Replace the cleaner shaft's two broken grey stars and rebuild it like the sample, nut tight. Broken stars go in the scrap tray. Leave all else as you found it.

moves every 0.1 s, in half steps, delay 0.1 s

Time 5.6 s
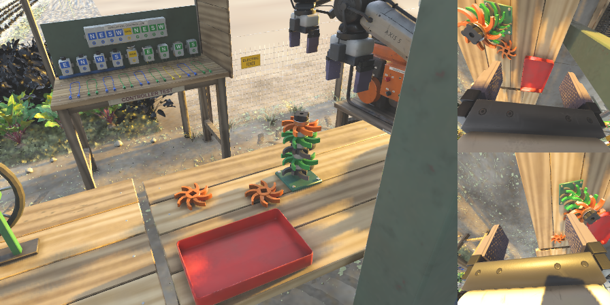C532 R557578536500600500540500408094e587541612 L567578445500600500540500408094e619562391

hold
B500498503
B500494512
B500488525
B500481539
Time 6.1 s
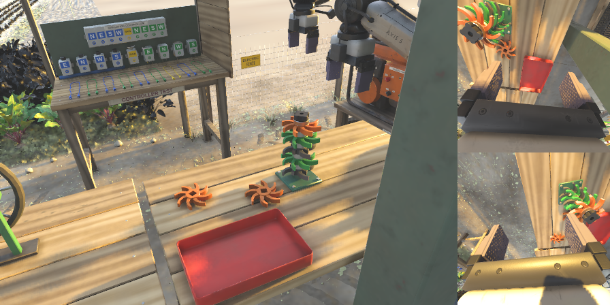C532 R555578535500600500542500409094e585541612 L568578445500600500542500409094e620562391

B499475550
B498470560
B496466568
B494462574
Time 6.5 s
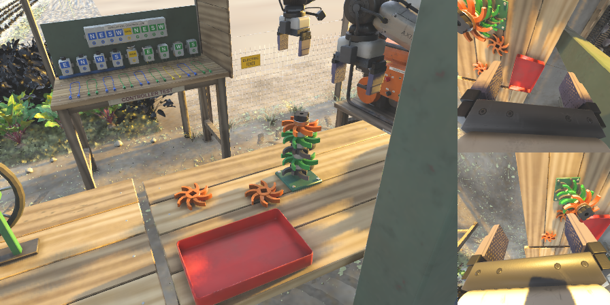C532 R544578526500600500557500418094e559541606 L572578439500600500557500418094e635562396

B492461577
B490460580
B488461580
B486463578
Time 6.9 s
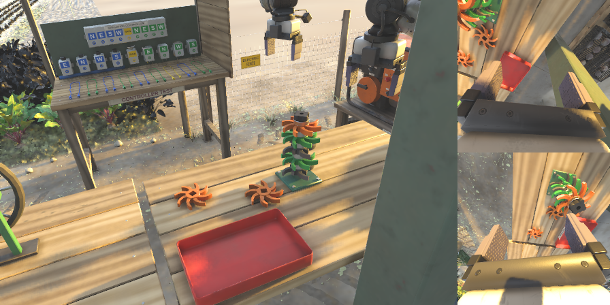C532 R536578515500600500572500431094e538541598 L581578435500600500572500431094e648562404

B484467573
B484471566
B486476556
B488481545
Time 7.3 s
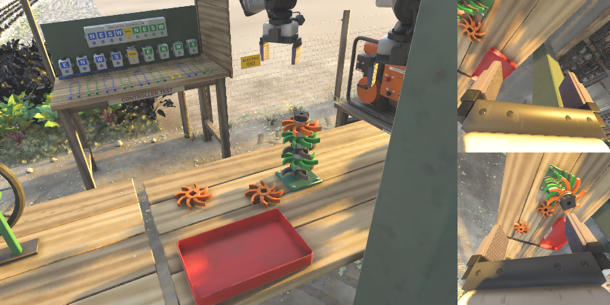C532 R533578504500600500585500447094e517541585 L594578435500600500585500447094e666562418

B490486534
B494492522
B497497510
hold
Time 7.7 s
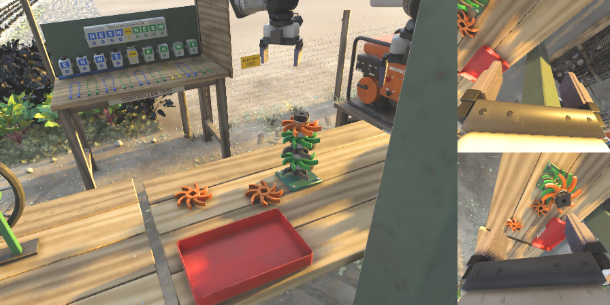C532 R533578499500600500589500455094e508541576 L600578436500600500589500455094e675562427

hold
hold
hold
hold
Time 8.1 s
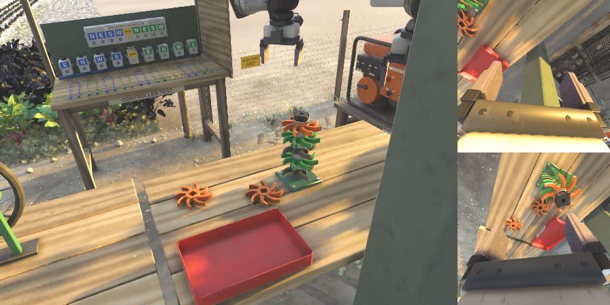C532 R533578499500600500589500455094e508541576 L600578436500600500589500455094e675562427

hold
L498502502502500500500
L493510509506500503500e502500500
L488522520513498505500e506500497
L483532528521496506500e508498497
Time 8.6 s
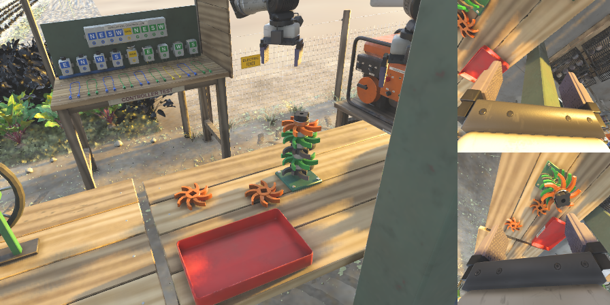C532 R533578499500600500589500455094e508541576 L599579437499600503589503455094e675562427

L479540539529494509500e510500497
L475544547535490510500e512500497
L474550555541484509500e514502496
L473548558548476510500e516500496
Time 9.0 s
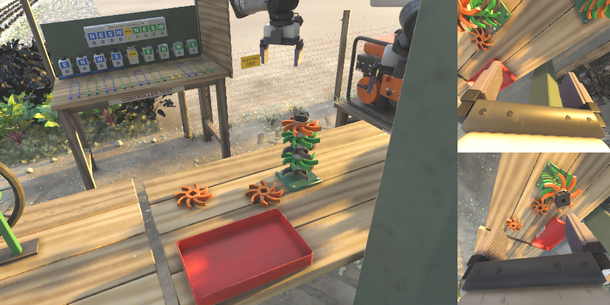C532 R533578499500600500589500455094e508541576 L595587444493598521591514461094e677562427

L472548556553468508500e518500496
L474544550555462505500e520500496
L473542540555454503500e520500496
L471540528554448499500e520500496
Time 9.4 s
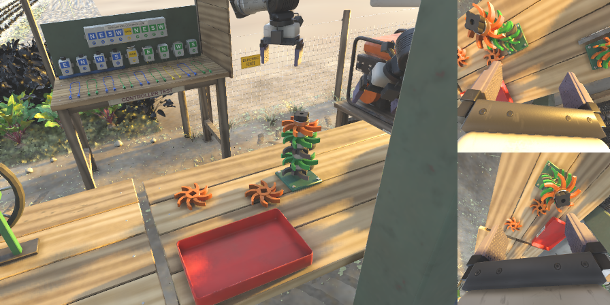C532 R533578499500600500589500455094e508541576 L589597456481584551595529489094e680562426

L471538510552442496500e520500496
L471538493548440494500e518500496
L475538479541440493500e518500496
L480540470535444492500e518500498
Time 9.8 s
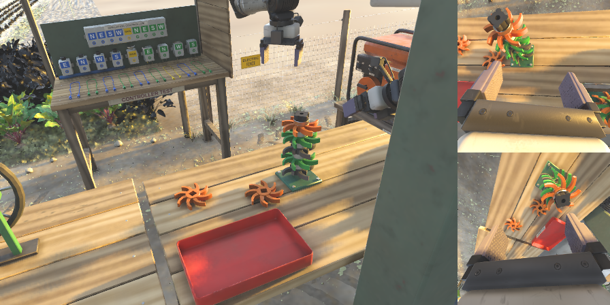C532 R533578499500600500589500455094e508541576 L583605459458562566591522536094e683562425

L486538463529448492500e516500498
L489534463521454493500e514500498
L494528466515464494500e510500497
L499520476511476495500e506498497
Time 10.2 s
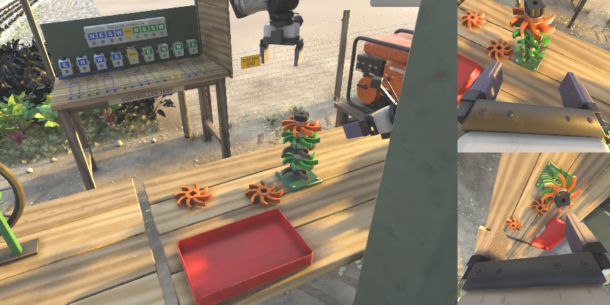C532 R533578499500600500589500455094e508541576 L580613452437551559571506570094e686562425

L498510484506486497500
L499504494
hold
L500500502500500500500
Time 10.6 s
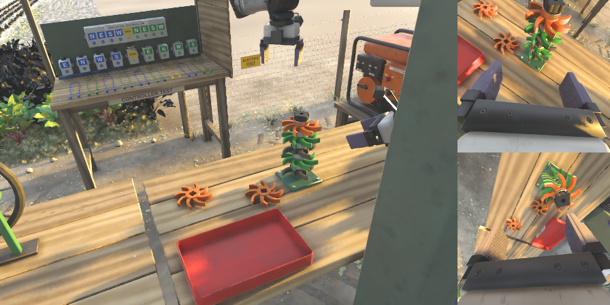C532 R533578499500600500589500455094e508541576 L580616448432550553562500579094e687562425

L500500500
hold
R500500496498502500500
R496502484492504503500
R490504469485508508500e497500494
R486504453475512511500e497496490
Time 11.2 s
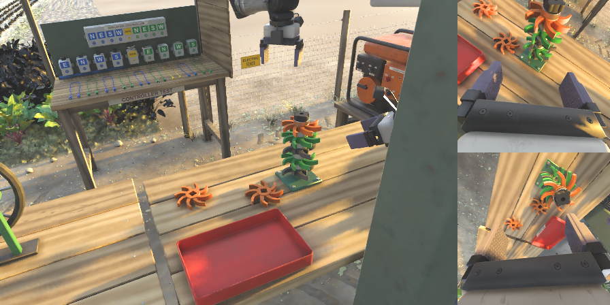C532 R533578498499600498589500454094e508542576 L580616448432550553562500579094e687562425

R485500441467514514500e497498488
R483496427460516515500e496500486
R482488416452514516500e496500482
R483478405446512517500e494498481
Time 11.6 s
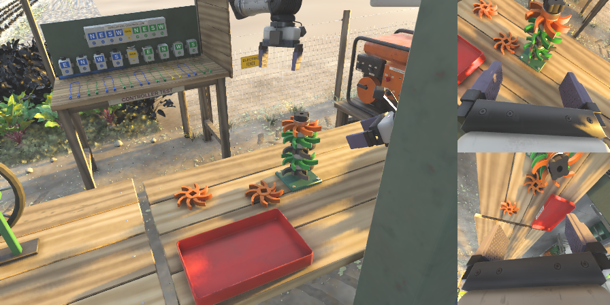C532 R529578484487595473583496445094e508541572 L580616448432550553562500579094e687562425

R488468401439508515500e494498481
R496456400435502514500e493496479
R506446403433496512500e493494479
R521436407433488510500e493494477
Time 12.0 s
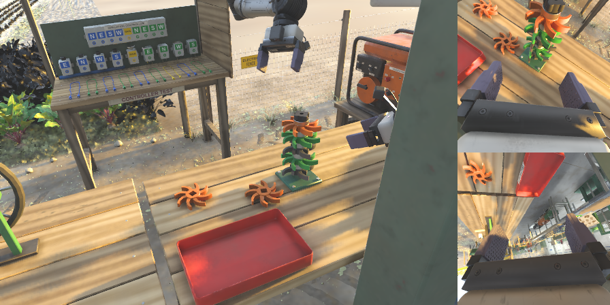C532 R527573466477577441582483445094e507541569 L580616448432550553562500579094e687562425

R536432417434478508500e495494476
R552432429438470507500e493492477
R564436444446464506500e493490477
R572444459454460506500e495490476
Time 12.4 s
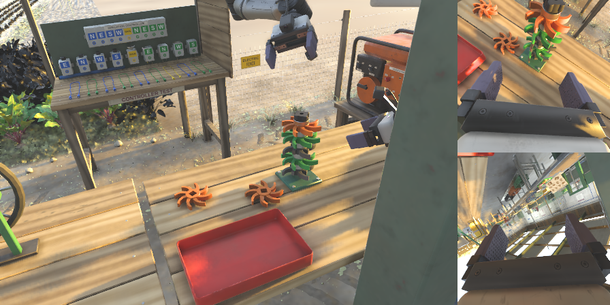C532 R535557447486537408590466473094e505539562 L580616448432550553562500579094e687562425

R575456473463458507500e496490480
R577468485468458506500e496490480
R572478493477460507500e496490482
R563486501485464508500e496492486
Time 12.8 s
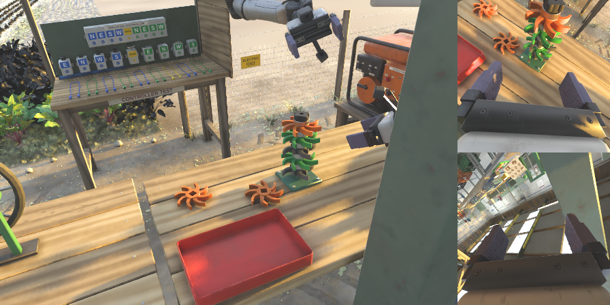C532 R549550442509514401594467504094e504538559 L580616448432550553562500579094e687562425

R551492504491470507500e497492488
R539498505493476505500e497494492
R527500505497484504500
R514502502498490502500
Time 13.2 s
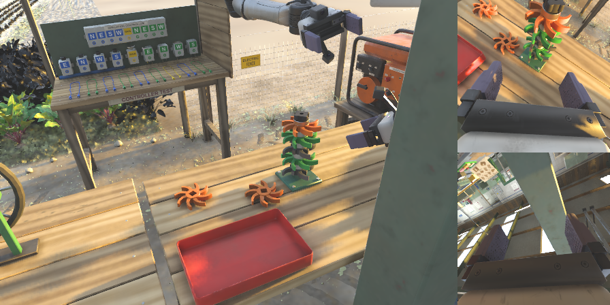C532 R560548442531507405592473528094e504536556 L580616448432550553562500579094e687562425

hold
R500500500
hold
hold
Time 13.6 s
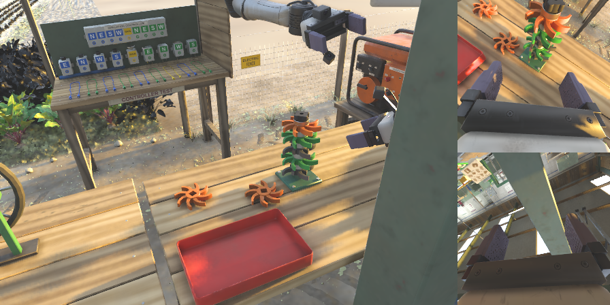C532 R562548443535506406591474532094e504536555 L580616448432550553562500579094e687562425

hold
R506500501500498502500
R517502504498490504500
R531504508497482504500e499496492
R544510515497474508500e497492490
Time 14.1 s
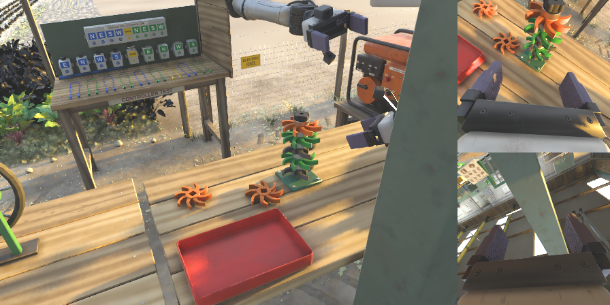C532 R565548444541506409589477538094e504536555 L580616448432550553562500579094e687562425

R553516522499464512500e496488486
R560528529502456518500
R563542539507452523500
R563556551512450529500e497484478
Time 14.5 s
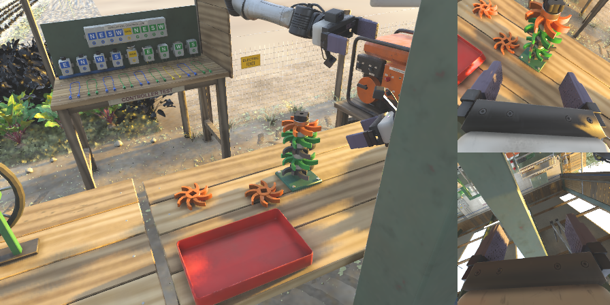C532 R576552448561511422579485559094e503535553 L579616448432550553562500579094e687562425

R554570560518448536500e495482478
R536588566523448544500e497482476
R512600569528452551500e497480476
R488604570533458556500e497476476
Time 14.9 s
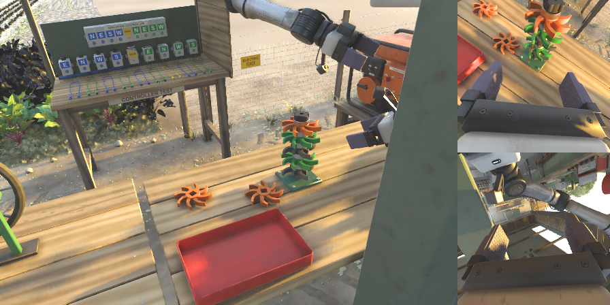C532 R585568461578540451555493583094e502531548 L580615448432550553562500579094e687562425

R464604567534464562500
R441598562532472567500
R422586554530480569500
R409570543526488567500e498476482
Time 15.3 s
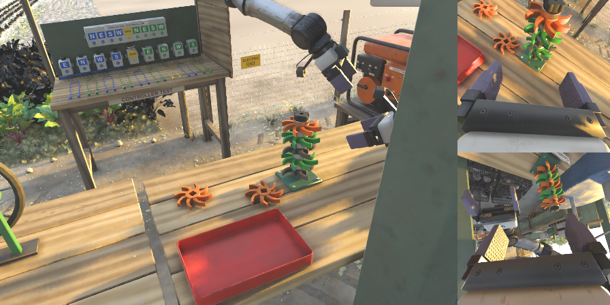C532 R574591476554583485536493593094e502525543 L580616448432550553562500579094e687562425

R405554534522492564500e498476482
R408538523515496559500e498480486
R420524518510500551500e500482486
R433514512507502541500e501484488
